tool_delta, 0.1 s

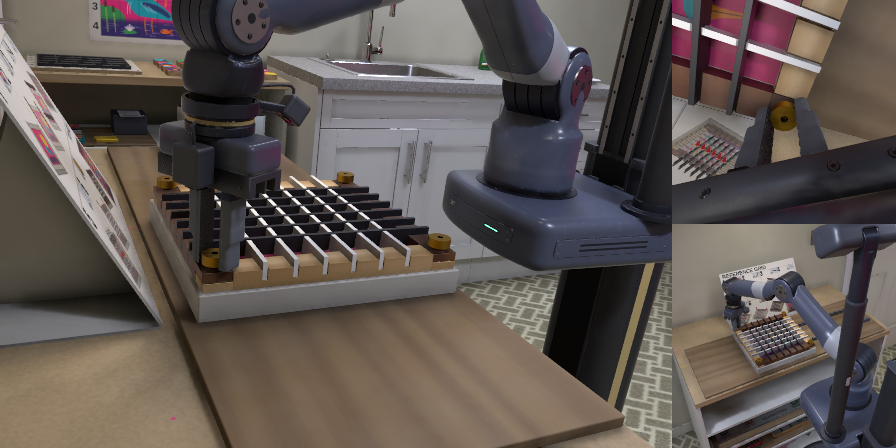R -95 250 586, 0 100 1, 85 0 -53, 23. Base. Camera 329, 3 34 94, 100 -9 0

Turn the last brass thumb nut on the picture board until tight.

R500501500500500500515 B500500500
